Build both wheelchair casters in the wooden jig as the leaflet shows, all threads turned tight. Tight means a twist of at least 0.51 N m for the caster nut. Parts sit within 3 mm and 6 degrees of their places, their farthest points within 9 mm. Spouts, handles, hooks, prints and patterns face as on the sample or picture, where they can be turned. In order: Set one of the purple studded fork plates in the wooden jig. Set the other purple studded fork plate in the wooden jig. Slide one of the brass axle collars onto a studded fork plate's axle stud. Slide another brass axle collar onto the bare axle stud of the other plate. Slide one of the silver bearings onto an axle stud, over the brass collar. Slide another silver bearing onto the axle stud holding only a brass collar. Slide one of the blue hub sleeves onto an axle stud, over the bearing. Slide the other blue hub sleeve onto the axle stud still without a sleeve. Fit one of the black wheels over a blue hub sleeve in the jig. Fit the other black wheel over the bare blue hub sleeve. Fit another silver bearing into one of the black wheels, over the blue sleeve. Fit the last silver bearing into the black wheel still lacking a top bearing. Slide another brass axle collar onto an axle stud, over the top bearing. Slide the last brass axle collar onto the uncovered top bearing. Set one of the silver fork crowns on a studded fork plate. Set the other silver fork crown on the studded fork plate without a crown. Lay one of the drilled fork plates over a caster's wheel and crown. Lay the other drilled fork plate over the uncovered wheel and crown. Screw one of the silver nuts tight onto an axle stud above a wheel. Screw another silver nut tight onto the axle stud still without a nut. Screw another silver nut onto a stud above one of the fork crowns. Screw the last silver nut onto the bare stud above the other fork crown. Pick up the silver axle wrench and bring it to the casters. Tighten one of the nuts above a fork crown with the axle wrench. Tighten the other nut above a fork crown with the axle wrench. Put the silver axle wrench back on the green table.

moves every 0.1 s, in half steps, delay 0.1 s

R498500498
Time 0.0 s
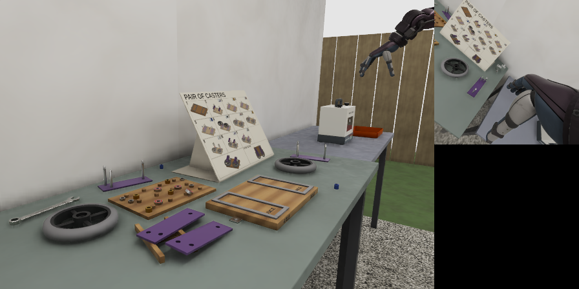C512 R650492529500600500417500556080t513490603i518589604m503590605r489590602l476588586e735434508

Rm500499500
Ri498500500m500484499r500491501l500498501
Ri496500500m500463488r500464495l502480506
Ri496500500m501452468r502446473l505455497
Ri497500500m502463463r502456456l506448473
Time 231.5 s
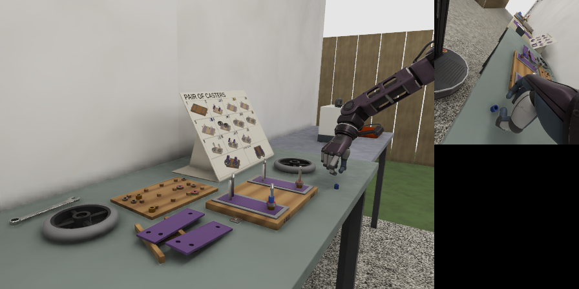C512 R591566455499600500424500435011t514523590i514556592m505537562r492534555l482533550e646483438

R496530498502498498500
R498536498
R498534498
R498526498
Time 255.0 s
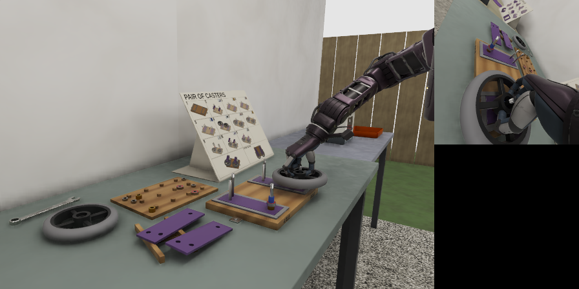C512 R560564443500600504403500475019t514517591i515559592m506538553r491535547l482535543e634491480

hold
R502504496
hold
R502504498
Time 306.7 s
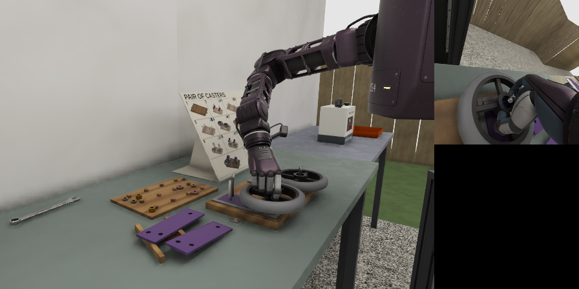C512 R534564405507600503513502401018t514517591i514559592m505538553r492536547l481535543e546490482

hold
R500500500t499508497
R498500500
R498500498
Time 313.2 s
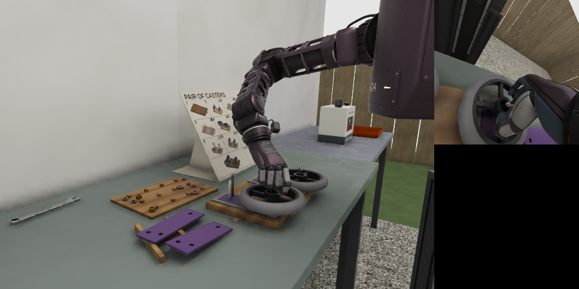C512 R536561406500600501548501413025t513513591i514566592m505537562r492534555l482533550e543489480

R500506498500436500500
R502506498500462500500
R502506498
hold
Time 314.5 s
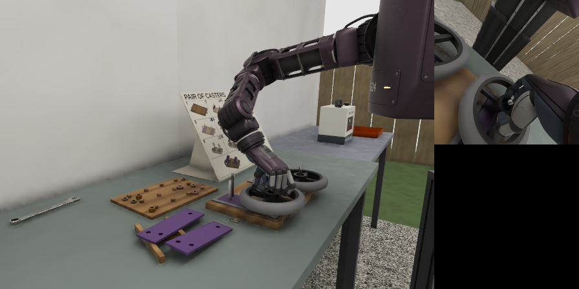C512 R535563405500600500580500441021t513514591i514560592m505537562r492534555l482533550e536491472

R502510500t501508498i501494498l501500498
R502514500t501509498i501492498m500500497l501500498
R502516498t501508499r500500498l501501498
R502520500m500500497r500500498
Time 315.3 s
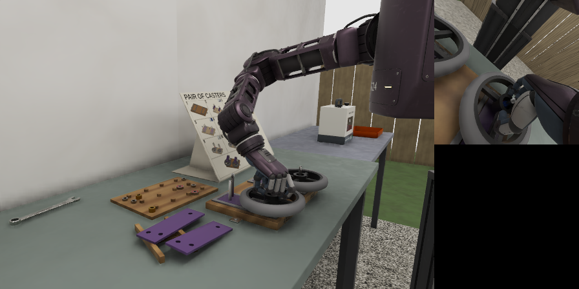C512 R535565405499600500580501441019t514517589i514560589m505537556r492534550l482533546e536492471

hold
R502526500m500500498r500501498l500501498
hold
R502518500
R502508500
R502502500m500500499r499501500
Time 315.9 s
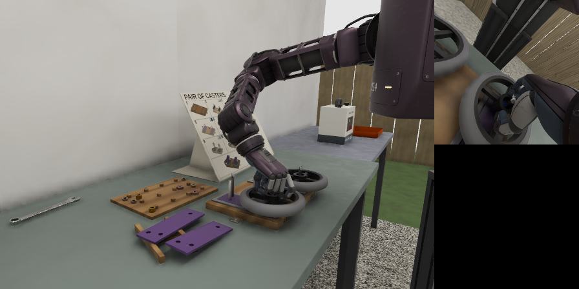C512 R535565405499600500580501441019t514517589i514560589m505537554r492535547l482535543e536492471

R502498500
R502498500
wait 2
Rt500504499i501495499
R502498498t500500499i500499500
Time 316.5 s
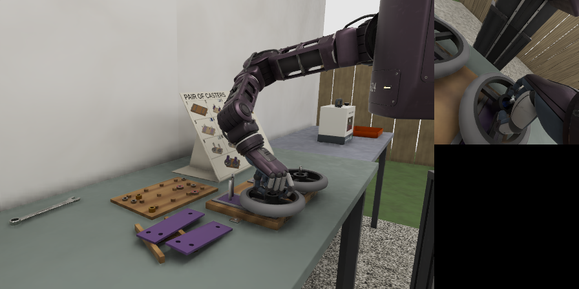C512 R535564405500600500580500441019t514517591i514560591m505537554r491535547l482535543e536492472

Rt500498500i500502500
Rt499495500i499504500
Rt498495500i499506499m500500502r500500501l500500501
Rt498496500i499505500m500499505r500499504l501498502
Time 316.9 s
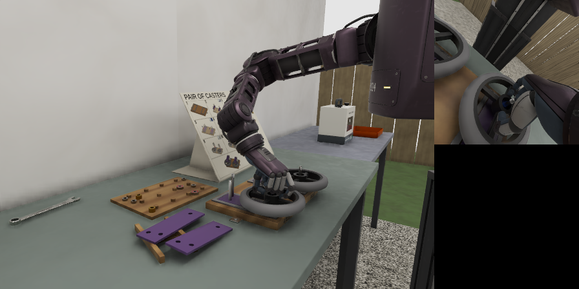C512 R535564405500600500580500441022t514515591i514562591m505537553r491535547l482535543e536492472

Rt500499500r500499503l500499504
Rm500498507r500499505l500499503
Rm500499507
Rm500501506r500500504l500500501
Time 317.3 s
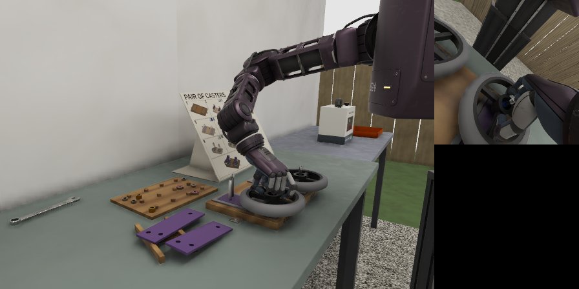C512 R535564405500600500580500441027t513512591i513567591m505535560r491534552l482533546e536491472

R502496498m500502505r500500502l501500501
R502492498m500502504r500500502l501500501
R502488498l500500501
R502488500l500500501
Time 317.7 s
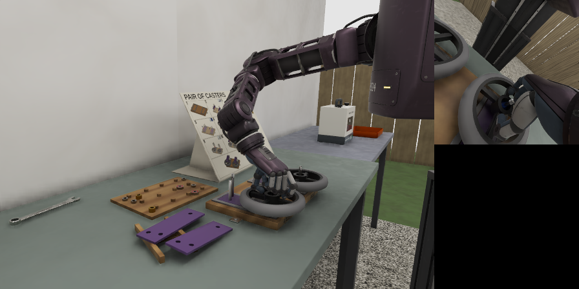C512 R535563405500600500580500441027t513512591i513567591m505537566r491534555l482533548e536491472

R500490498m500500497l500500501
R500494498m500499496l500500501
Rm500499496l500500501
hold
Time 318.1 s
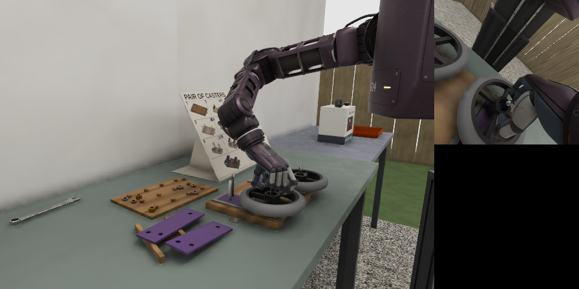C512 R535561405500600500580500441027t513512591i513567591m505537564r491534555l482533549e536490473

Rl501500501
Rt501505500i501495500
R502494498
R500488498i501495500
R498474498500502500500i500497500
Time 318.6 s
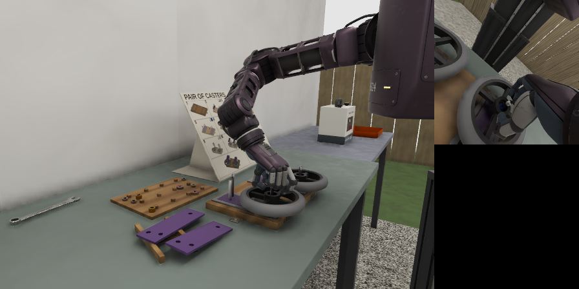C512 R535560405500600500580500441021t514516591i514563592m505536563r491534556l482533550e536489473

R496464498500506500500t500501500
R484456499500514500500t500501500
R468454499500526500500t499499500i500498500e507472513
R450462500500540500500t500503499i501496499m500500498r500500499l500500499e509472515
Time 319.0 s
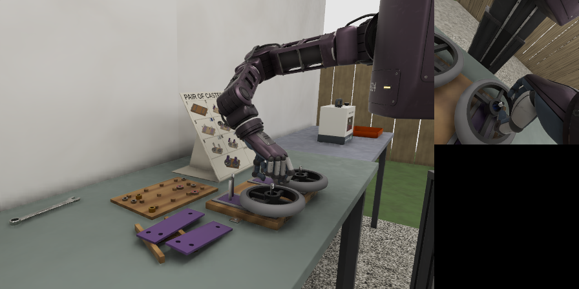C512 R534554406500600500577500437019t514517591i514561592m505536563r491534556l482533550e537486474

R438472502500548500500t500501500i500501500m500500499r501500500l500500501
R432484502500554500500i500502500r501500500
R430492502500556500500m500500501r500500501l500500501
R430498502500554500500
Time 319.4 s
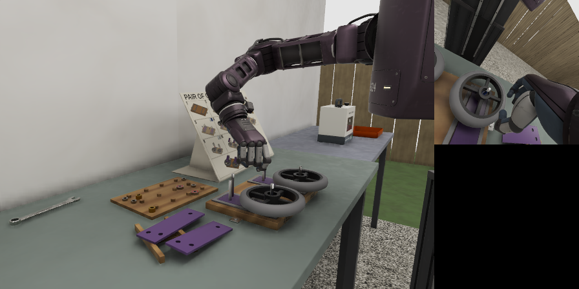C512 R522548406500600500553500415017t514519591i514560591m505536562r492534555l482533550e539482477

R430502502500554502500r499500500e500496500
R430506500500554502500e498494498
R434510500500554502500e496492496
R444514501500546500500
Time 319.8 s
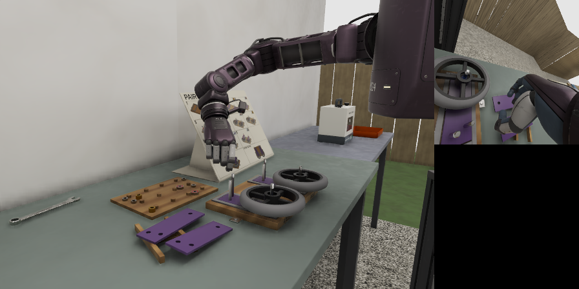C512 R507548407500600500517500401018t514518591i514561591m505536562r491534556l482533550e539482477

R456512502500536502500
R476508500500520502500
hold
hold
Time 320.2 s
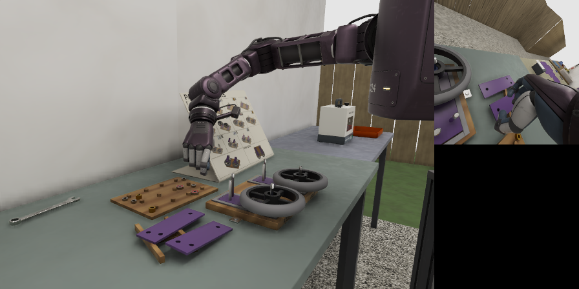C512 R497551408500600500491500400018t514518591i514561591m505536562r491534556l482533550e538482476

R502500498
hold
B500502498
B501507490
B503515478
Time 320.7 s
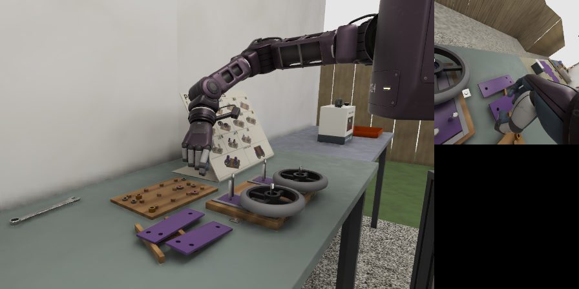C512 R497551408500600500490500401018t514518591i514561591m505536562r491534556l482533550e539482476

R501498494502500500500 B504523466
B505529456
B507535447
B508541439
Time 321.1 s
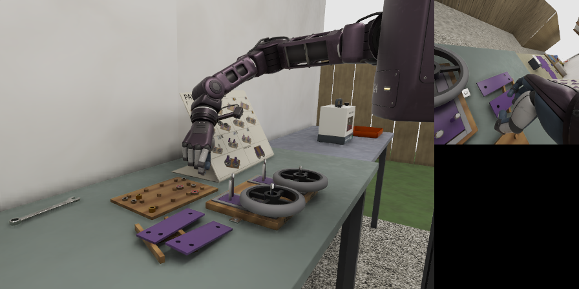C512 R497551409500600500481500402018t514518591i514561591m505536562r491534556l482533550e544481473

B509545432
B510548427
B511549425
B511550424
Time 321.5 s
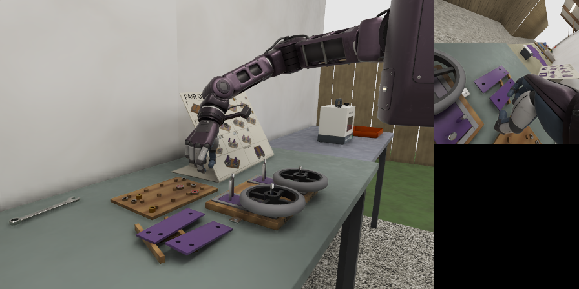C512 R499551413500600500461500408018t514518591i514561591m505536562r491534556l482533550e557482466

B511551423
B510549426
B510547429
B509543435
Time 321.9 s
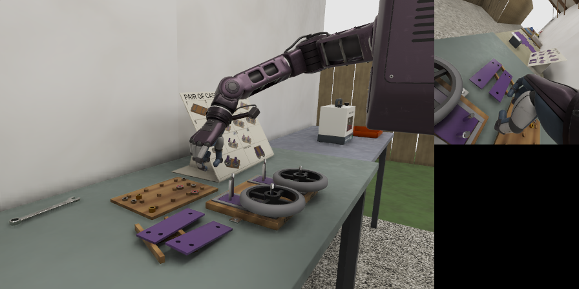C512 R500551416500600500441500419018t514518591i514561591m505536562r491534556l482533550e570482455

B508538442
B506532450
B504525461
B503519471
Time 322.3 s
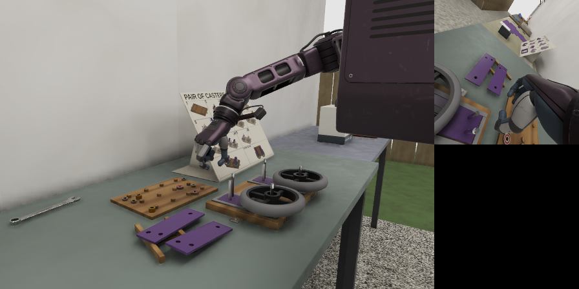C512 R502551419500600500427500431018t514518591i514561591m505536562r491534556l482533550e578482444

B502511483
hold
R502500500
hold
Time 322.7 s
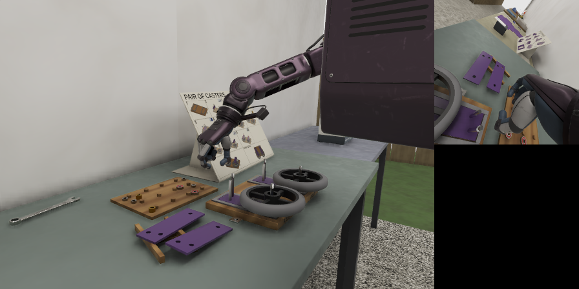C512 R503551420500600500423500436018t514518591i514561591m505536562r491534556l482533550e580482440

hold
hold
hold
hold
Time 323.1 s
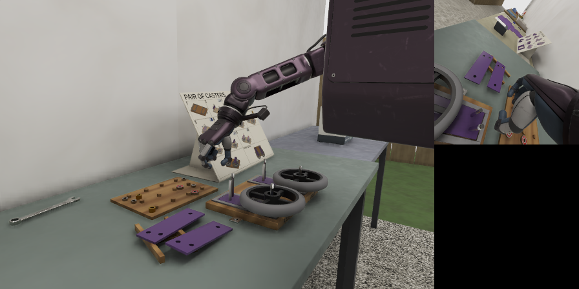C512 R504551420500600500423500436018t514518591i514561591m505536562r491534556l482533550e580482440

R500500500500502500500
R492502505500508500500
R483508514500516500500
R470514527500532500500
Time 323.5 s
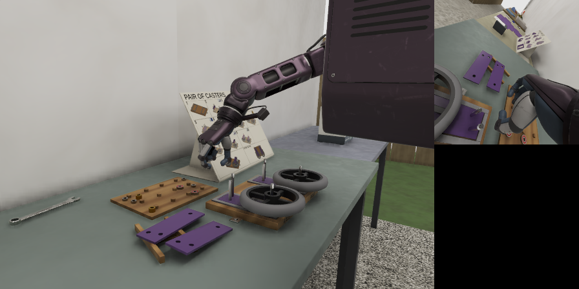C512 R503551421500600500421500438018t514518591i514561591m505536562r491534556l482533550e580482440

R459520538500546500500
R452522546500554500500
R448524551502558500500e447480493
R447526553502560500500
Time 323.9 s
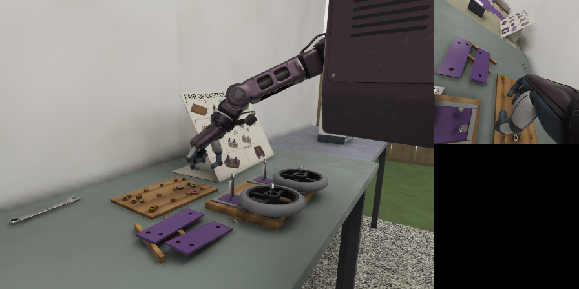C512 R495555428501600499407500463018t514518591i514561591m505536562r491534556l482533550e575482440

R445524553502560502500
R446526551502560502500
R448524551502558502500
R454520544500550502500e481564490
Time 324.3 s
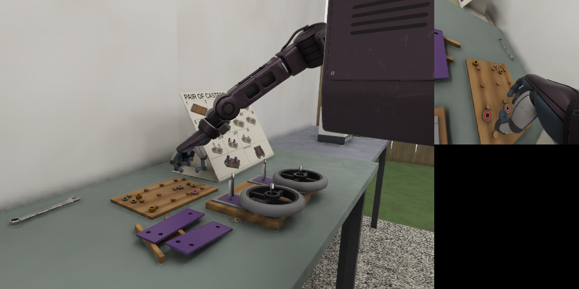C512 R485561439501600500400501504018t514518591i514561591m505536562r491534556l482533550e562478437

R463516537500542502500
R482510526502526500500
R491500507
hold
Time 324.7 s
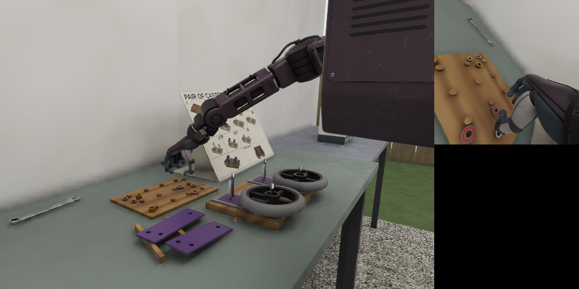C512 R477564447500600499405500532018t514518591i514561591m505536562r491534556l482533550e557487434

hold
hold
hold
hold
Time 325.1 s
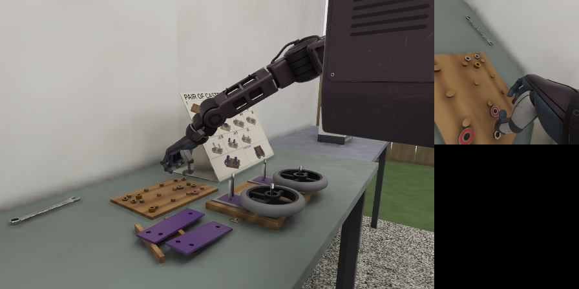C512 R477564447500600500405500532018t514518591i514561591m505536562r491534556l482533550e557487434

R502498496
hold
hold
hold
R502504500
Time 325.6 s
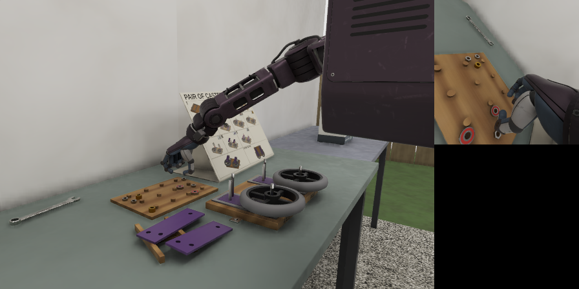C512 R477564447500600500405500532018t514518591i514561591m505536562r491534556l482533550e558487435

R502512500
R504524502
R502532500
R502536500
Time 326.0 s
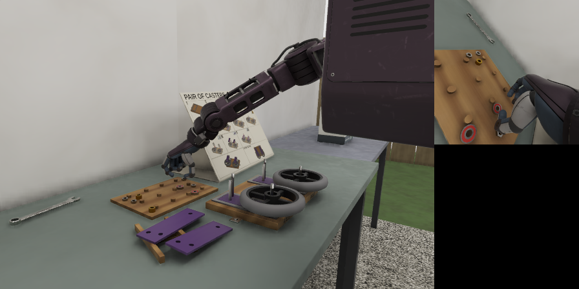C512 R478568447500600500405500532018t514518591i514561591m505536562r491534556l482533550e557489434

R502534498
R500526498
R500516498
R500508498
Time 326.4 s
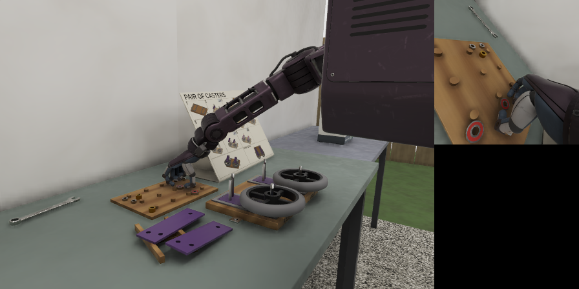C512 R478574448500600500405500532018t514518591i514561591m505536562r491534556l482533550e556494433

hold
hold
Rt501505500i500495501
hold
hold
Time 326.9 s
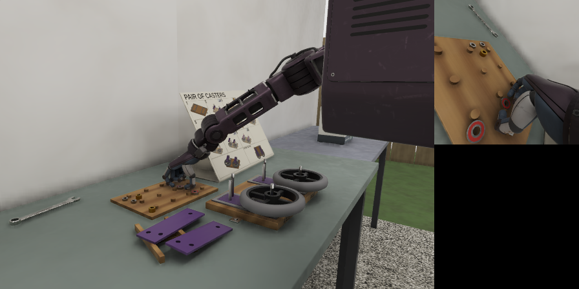C512 R478575448500600500405500532017t514519591i514560591m505536562r491534556l482533550e556495432

Ri500495500
Rt500501500i501495500
Rt500501500i501495500
Rt499498500i500499500
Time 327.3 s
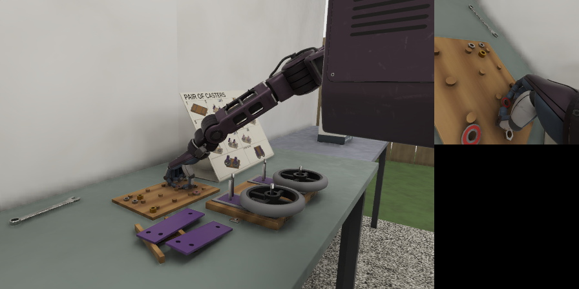C512 R478575448500600500405500532009t515523591i515554592m505536562r491534556l482533550e556495432

Rt500501499i500498499m500500499r500500499l500500499
Rt500503498i500497498m500500497r500500497l501500498
Rt501505498i501496499
Rm500500497l501500498
